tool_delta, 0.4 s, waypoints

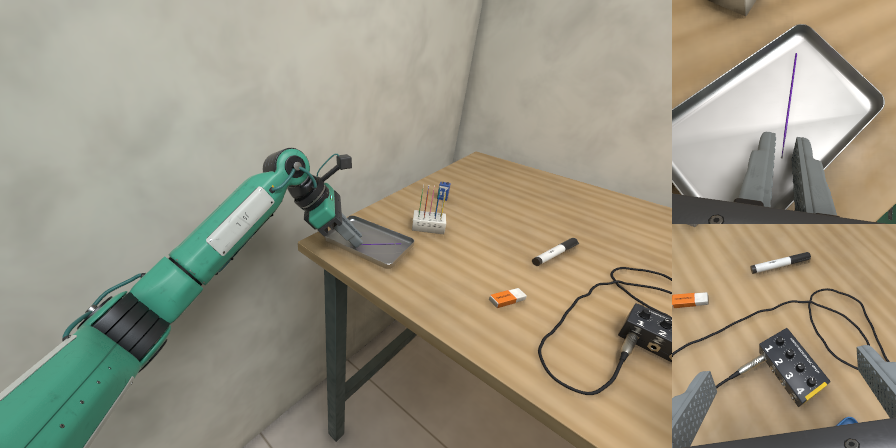R 478 267 281, -2 66 75, 94 -24 24, 110. L 41 433 619, 65 76 1, 3 -1 -100, 14. Camera 454, 0 54 84, 100 0 0

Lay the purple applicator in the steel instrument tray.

R500500500500500500500 L518501478500500500540
